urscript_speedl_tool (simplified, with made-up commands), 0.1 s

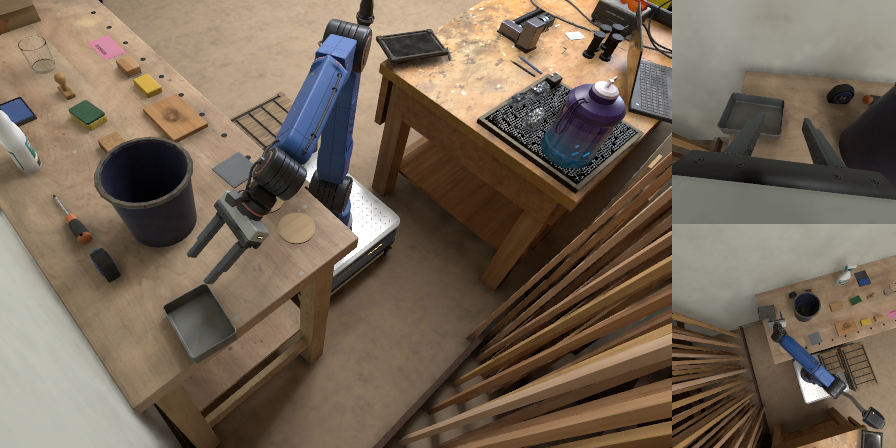R -233 912 524, -61 65 -44, -59 -1 81, 70. Camera 1028, 6 81 58, 100 -7 0

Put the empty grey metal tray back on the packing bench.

speedl(in_tool([0.013, -0.003, -0.171, -0.03, 0.00, 0.02]), a=5)
rq_move(37)
